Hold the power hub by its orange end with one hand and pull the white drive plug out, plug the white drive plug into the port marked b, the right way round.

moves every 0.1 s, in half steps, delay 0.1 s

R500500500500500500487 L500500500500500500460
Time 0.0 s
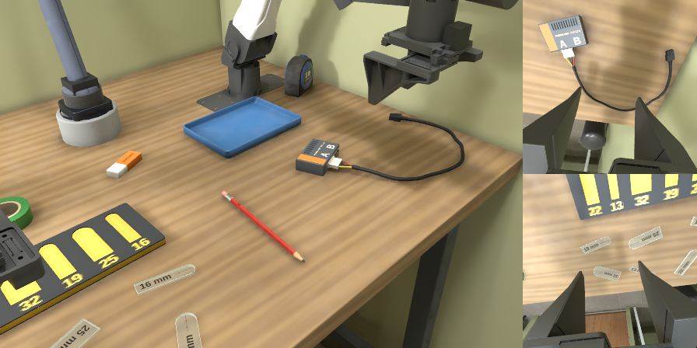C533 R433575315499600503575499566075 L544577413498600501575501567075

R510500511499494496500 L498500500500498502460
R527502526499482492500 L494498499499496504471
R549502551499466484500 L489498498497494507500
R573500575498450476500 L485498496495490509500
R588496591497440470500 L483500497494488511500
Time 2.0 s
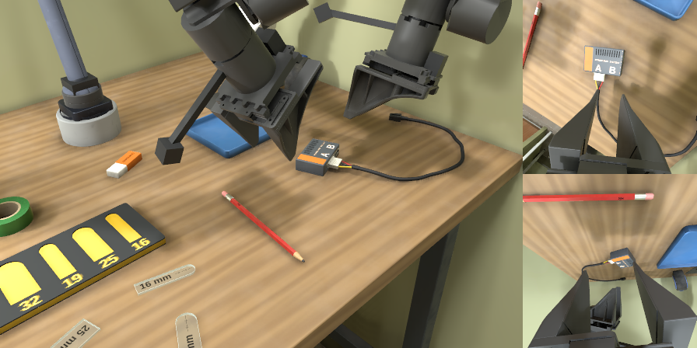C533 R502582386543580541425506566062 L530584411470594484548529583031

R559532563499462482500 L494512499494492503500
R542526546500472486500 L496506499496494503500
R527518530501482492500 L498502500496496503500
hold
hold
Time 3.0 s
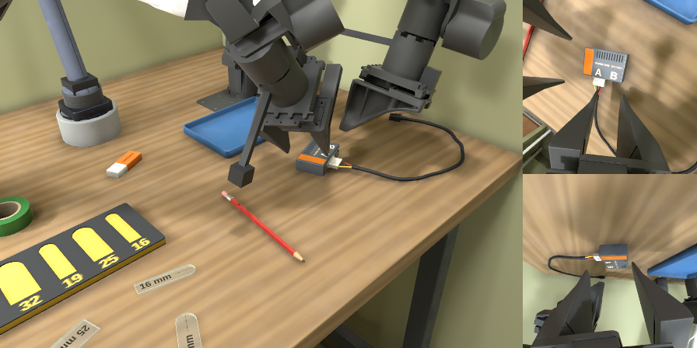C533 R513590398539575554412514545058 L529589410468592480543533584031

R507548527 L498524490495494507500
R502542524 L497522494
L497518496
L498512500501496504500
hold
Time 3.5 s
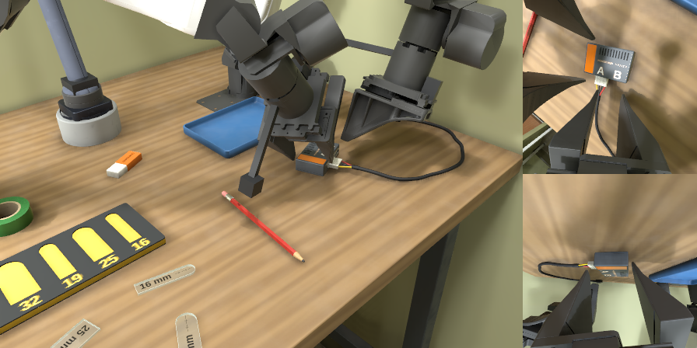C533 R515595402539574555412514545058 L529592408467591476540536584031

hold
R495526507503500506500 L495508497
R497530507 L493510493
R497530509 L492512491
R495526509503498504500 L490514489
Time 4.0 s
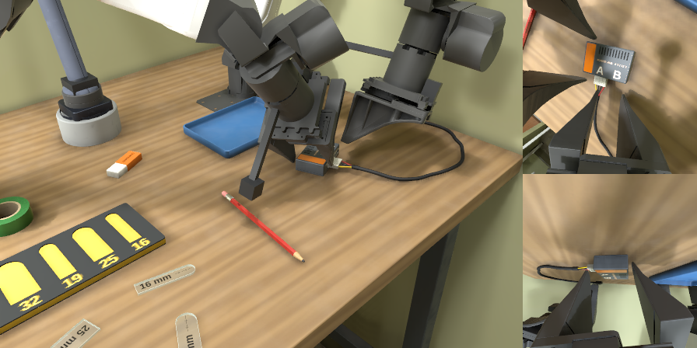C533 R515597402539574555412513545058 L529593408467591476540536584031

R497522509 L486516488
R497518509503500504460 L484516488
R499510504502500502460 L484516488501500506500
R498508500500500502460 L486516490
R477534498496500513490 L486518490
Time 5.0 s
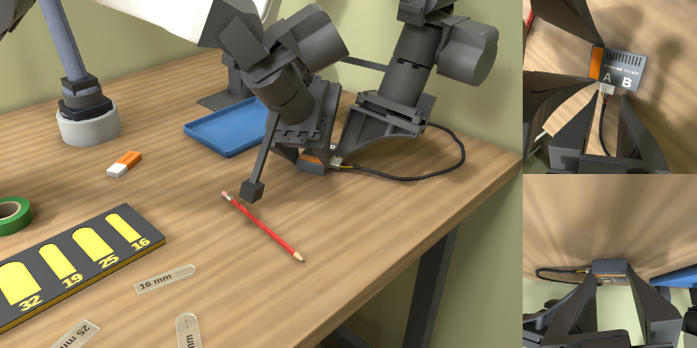C533 R514599402538575555411512545045 L526596404467591475539537584031

hold
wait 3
L493510495
L491516493
L488520492
L488520492503500504500
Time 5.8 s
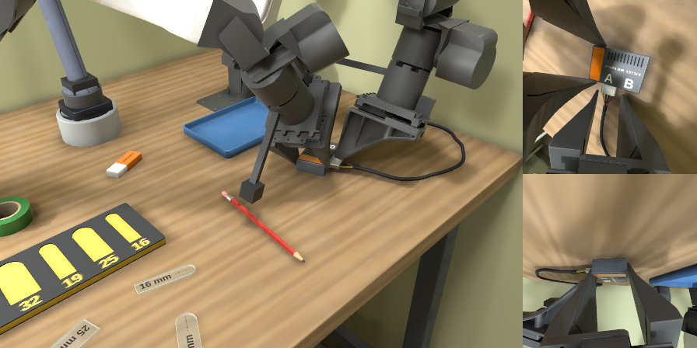C533 R514599402538575555411512545045 L526597404467591475539537584031

L489518494
L489516496
hold
hold
hold
L494512499
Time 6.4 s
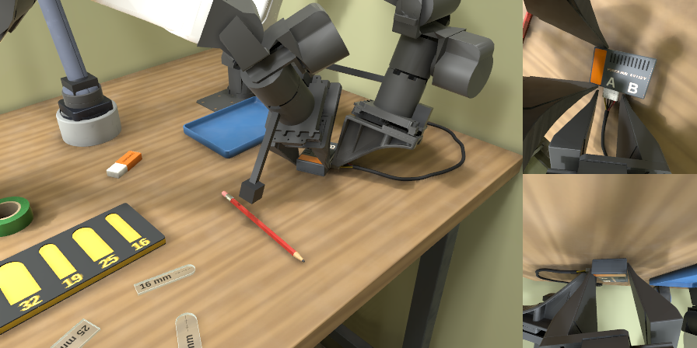C533 R514599402538575555411512545045 L525599403466591476539537584031

L494516499501498504469
hold
hold
L492512499503500504500
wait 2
R376628498492500562500 L545502468487498480500
R344632516496498576500 L597492439471492460500
R295634534503498601500 L648480413460482442500
R247636550508500622500 L688468390450470429500
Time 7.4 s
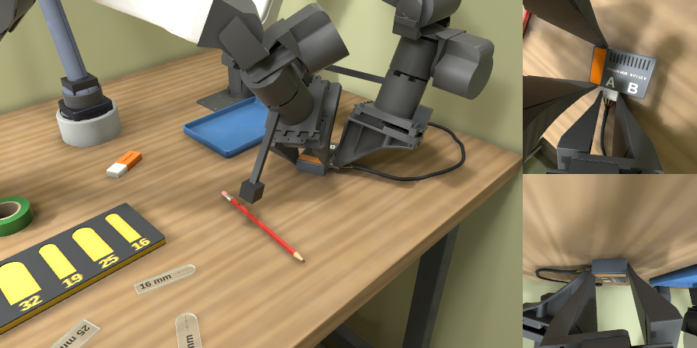C533 R514599403537575555411511545045 L526599403467591475539537584021

R239636554509500626500 L696466386447470426500
R240634556509496624500 L694466387445478424500
R244628569513484617500 L690468385441498416500
R246624583519474612500 L689470383438516409500
R247624585519474612500 L687470384440516409500
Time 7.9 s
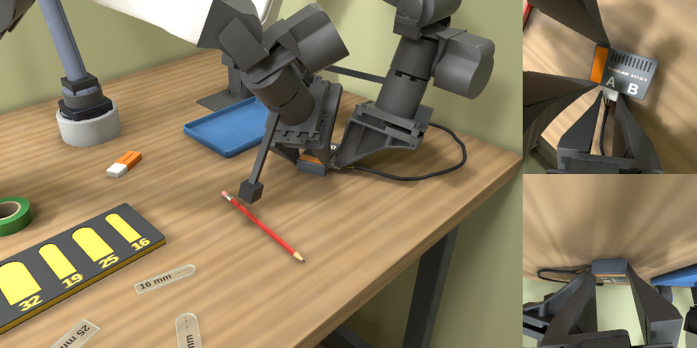C533 R513599403536575556411510545045 L527599402469591474536537586021

R246624581517480615500 L688472386443502414500
R244628567512492622500 L690470387449478423500
R243630553509502628500 L692468387452460429500
R243632551507504629500 L692468387450462431500
R240632558511496626500 L688468390447476428500
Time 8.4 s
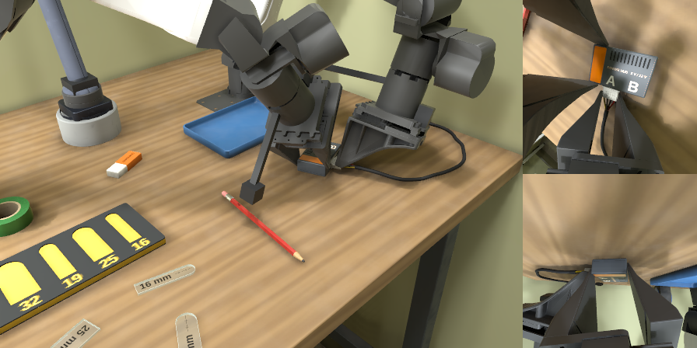C533 R513599403537575555412510545045 L527599402470592474537537585021

R246628571515482617500 L679472393446500420500
R252624582518472609500 L671476394443518416500
R250626582518472609500 L671478394445518416500
R255626577516478611500 L669478395450504421500
R268630557511492612500 L660482402457482434500
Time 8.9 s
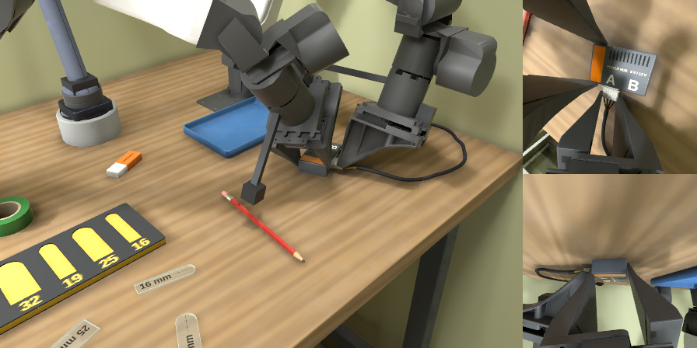C533 R514599403537574556411512543045 L528599401469591472543539581021

R277636537504504611500 L651482408465464447500
R279638535502504611500 L647484411465464449500
R285638534502500607500 L638484416463478447500
R317636522498494587500 L605492436466496455500
R352632511496492572500 L574500457474508464500
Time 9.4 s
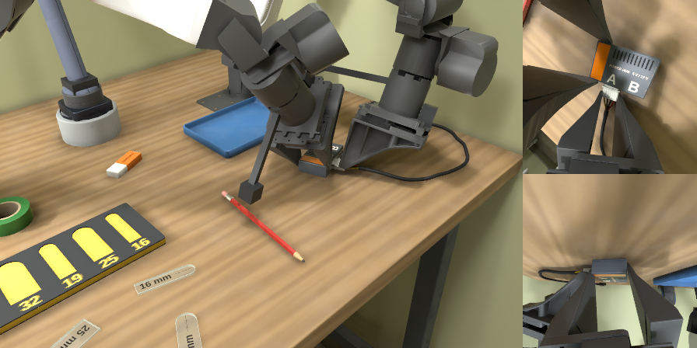C533 R514599402539574554413511547045 L528599401470592473534536587021

R358632510495492568500 L569500462474508468500
R358632510 L569502462
hold
hold
R328632537501484579500 L592498444470508452500
R303630557509476588500 L611492427462514440500
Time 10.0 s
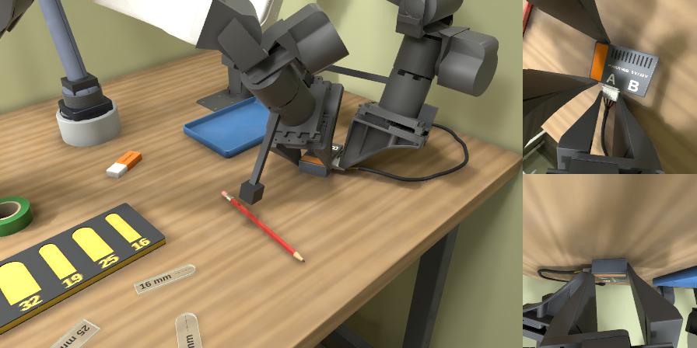C533 R515599402539574554412512547045 L528599401469591472538539584021

R299630560509476590500 L615492424462512440500
R300630556 L613492426463502445500
R313634535503494591500 L606492430471484458500
R324638517497508592500 L599492435477468469500
R328640514495508592500 L597492435477468469500
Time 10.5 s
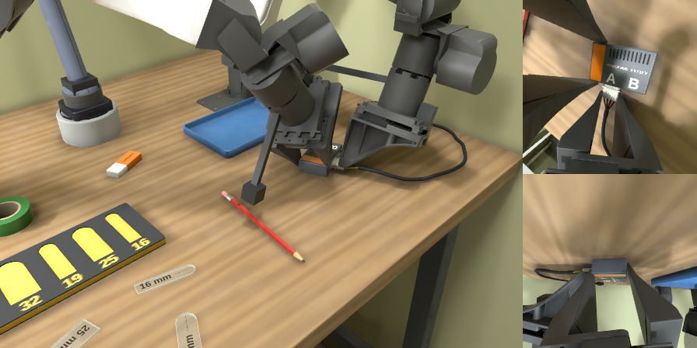C533 R514599402538574555411513545045 L528599401470591472543539582021

R329638518496500588500 L593492438474482466500
R335632532499486577500 L582496444469508461500
R343628542501476569500 L575500449466528457500
R345628544503474568500 L575500449468526457500
R344630540502480571500 L575500449475512460500
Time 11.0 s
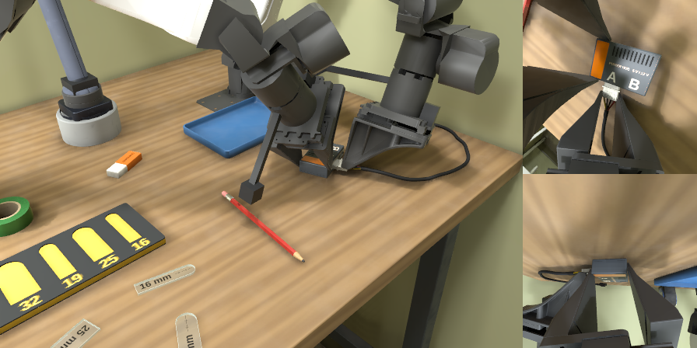C533 R515599402539574554412512546045 L529599401470591471541539582021

R348632523498496575500 L573500451481488471500
R351636507493508580500 L569498454487470480500
R352636502493510580500 L569498454487470482500
R355634506492502574500 L557498464487486482500
R357632520497488567500 L535504478488514478500
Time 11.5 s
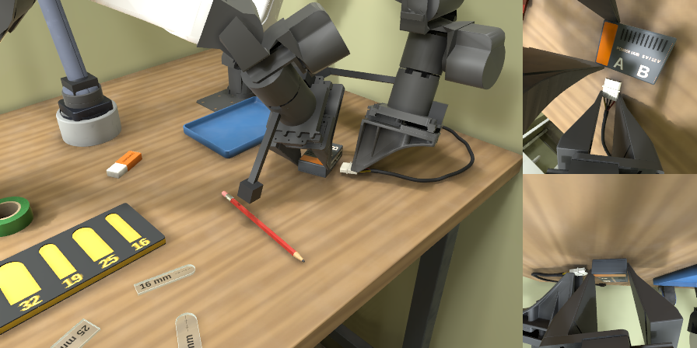C533 R514599402539575554413511548045 L533599397476591466535540585021

R359628532500478563500 L519508491490532475500
R360628534500480563500 L513508496493530481500
R368628522496490563500 L504504497498514490500
R391628492489504559500 L485502509507496507500
R410626470485512553500 L467502520515486518500
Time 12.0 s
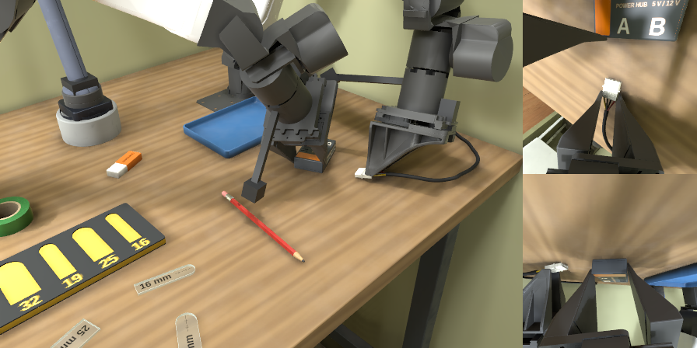C533 R513599405535574558409512540045 L536599396481591464551541576021

R412626468484514551500 L467502520513488518500
R410626470
hold
hold
L491502510503500508500
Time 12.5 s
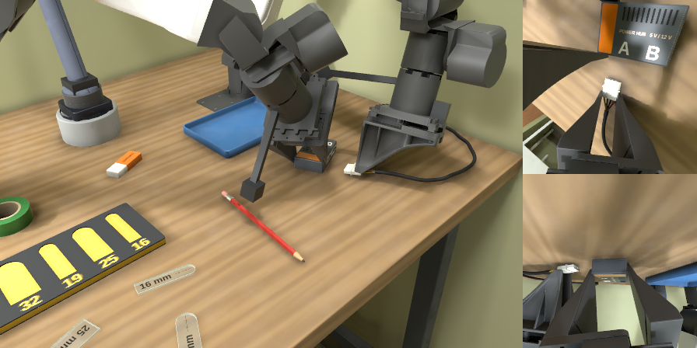C533 R514599404537574557410512543045 L532600398477592468542539582021

L495502519506500511500
R410626470 L501500528509500515500
L510500535509500515500
R410626472 L512498533506500513500
L503498528504500510500
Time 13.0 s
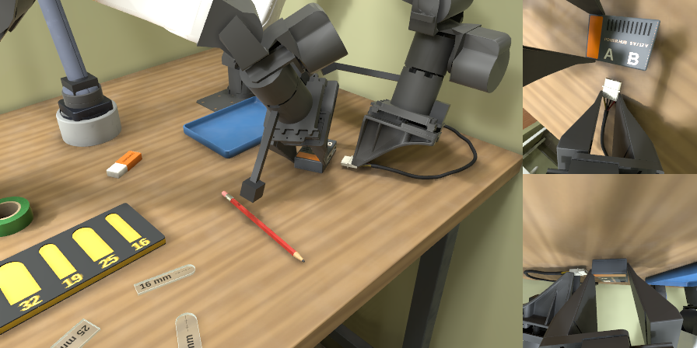C533 R514599403537574556411512543045 L533600404470592474539537584021

L495498519
L492498512
L489498508498500502500
L493496505
hold
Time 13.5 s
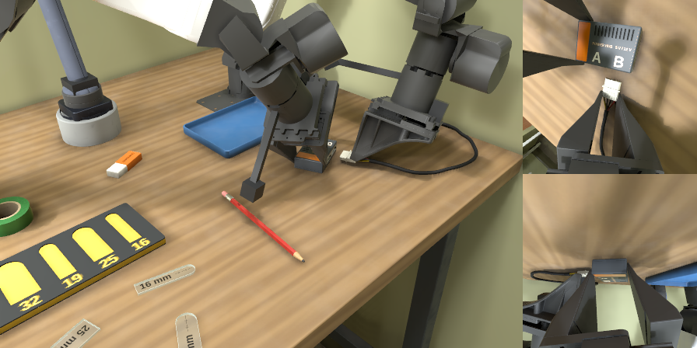C533 R514599403537574556411512543045 L532600407467591475538537585021

hold
L493494505498500500500
L487494508
L486494512
L486492512
L484492511
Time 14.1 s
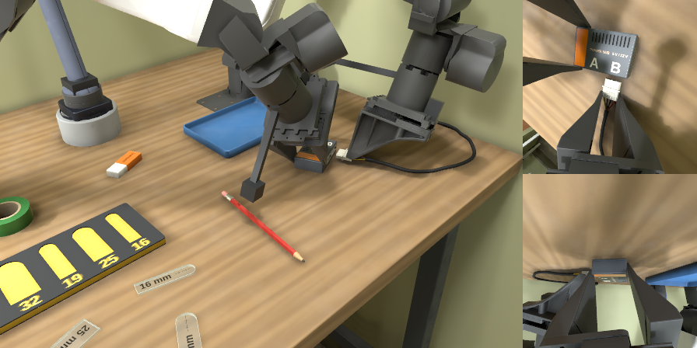C533 R514599403537574556411512543045 L530600409467591475538537585021

R412626472484510551500 L484492511
R417626467482510548500 L476490514501500506500
R428622455479514544500 L463488522509500515500
R453612439475518533500 L439484537517500528500
R481604420471524523500 L419478548522502537500
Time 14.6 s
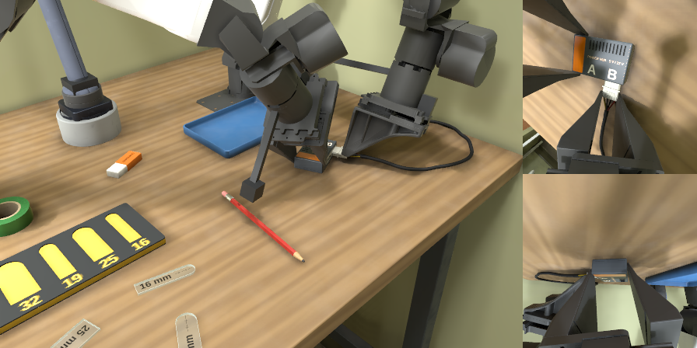C533 R514598403538574556411512543045 L529599410467591475539537584021

R486602415469524521500 L415478551525502538500
hold
R484600417 L417476548
hold
R489600413468526517500 L412476553525500540500
R513592394465532508500 L386472568532498547500
R539582370459540497500 L358466586542492558500
R568568335453554486500 L336452600557484572500
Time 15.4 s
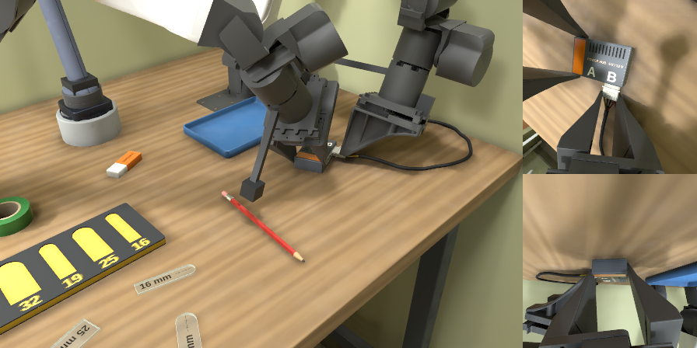C533 R515598402538574556411513544045 L528599410468591474538537585021

R591556302447566476500 L318442613571480587500
R594552298445568475500 L318438611570484592500
R595550302445562473500 L318438611564494591500
R600546319446548466500 L316440614553516586500
R602542335447536462500 L313444618544532582500
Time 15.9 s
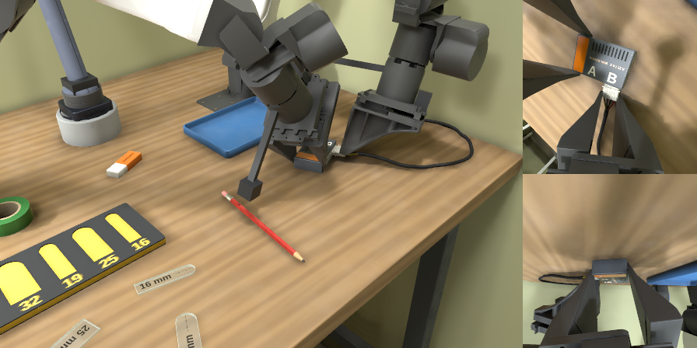C533 R515598402539574554412512547045 L527599411469592474530535589021

R605540339447534462500 L315444620544534582500
R604542333449540464500 L317444620553520584500
R599546315448556470500 L320440613565494588500
R594550300449568474500 L321438609574476591500
R594550298447570474500 L323438609574476593500
